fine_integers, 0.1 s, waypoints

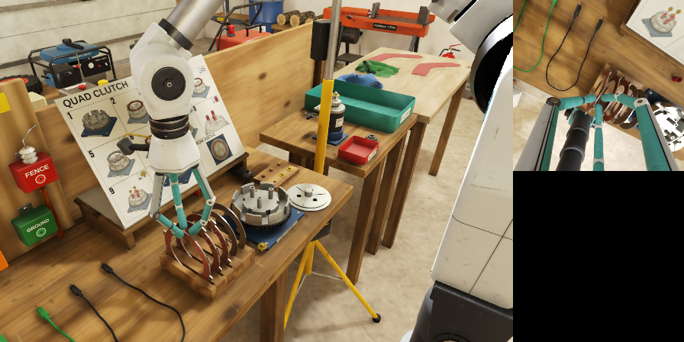R 462 66 129, 0 0 -100, -5 -100 0, 12, tips 0 -12 200, 11 7 200, -11 7 200. Base. Camera 59 414 591, 48 -69 -54, -82 -57 0
46177,6557,12899,31401,-755,-56,1245,0,-1219,19984,1093,664,19986,-1104,668,19988,0,0,0

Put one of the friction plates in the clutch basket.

46218,6560,12101,31545,-712,66,1227,0,-1215,19986,1083,664,19991,-1094,669,19992,10,-1,1
